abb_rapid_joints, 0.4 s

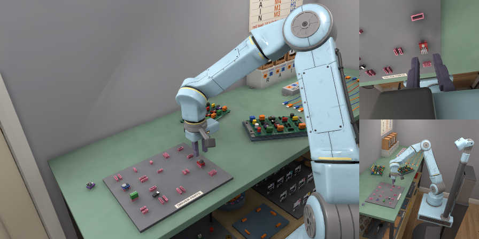R joints 41 32 62 117 -54 63 25, 483 38 69, 0 -1 -100, 0 -100 1, 24. Torso joints 437. Base. Camera -110 469 577, 75 -47 -47, -57 -82 -8
MoveAbsJ [40.6,32.4,62.2,116.5,-53.9,62.5,24.7], vmax, fine, tool0;
g_MoveTo 23.8;
Set_torso [436.5];
Set_base [0.0,0.0,0.0];

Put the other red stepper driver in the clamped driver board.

MoveAbsJ [39.4,34.0,60.2,118.1,-55.2,58.9,27.5], vmax, fine, tool0;
